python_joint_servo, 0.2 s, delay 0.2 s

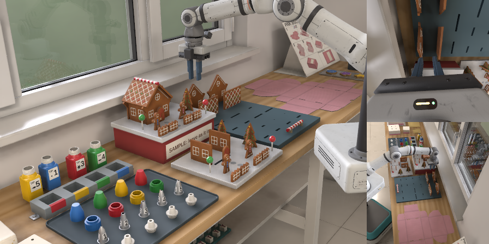R joints -53 53 51 0 76 92, 491 565 180, 0 0 -100, -63 -78 0, 24. Torso joints 459. Base. Camera -1150 702 639, 93 -5 -36, -7 -100 -4
arm.servo_j([-0.921, 0.929, 0.892, -0.004, 1.323, 1.606])
arm.gripper.move(0.024)
torso.move(0.459)
base.move(0.000, 0.000, 0.000)

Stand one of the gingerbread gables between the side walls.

arm.servo_j([-0.887, 1.054, 0.696, -0.001, 1.397, 1.660])
